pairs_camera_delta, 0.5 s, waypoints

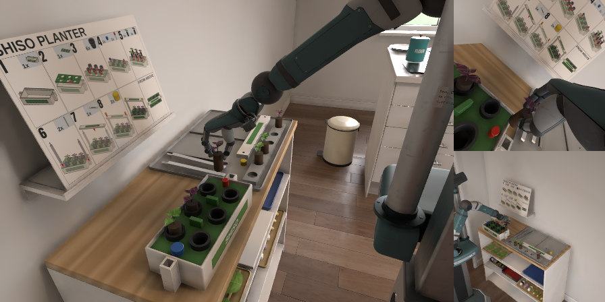R -26 7 825, -5 84 54, -91 -25 32, 22, tips 15 28 124, 21 65 125, 4 65 125. Base. Camera 1438, -4 -86 -51

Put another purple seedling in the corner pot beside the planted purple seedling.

position x=+1 y=-1 z=+0 rotation rx=+0.0 ry=+0.5 rz=+0.2 grip=-14 thumb thumb_x=+0 thumb_y=+3 thumb_z=+0 index index_x=+0 index_y=-1 index_z=+0 middle middle_x=-1 middle_y=-1 middle_z=+0 | base forward=-51 left=+0 turn_left=-0.7
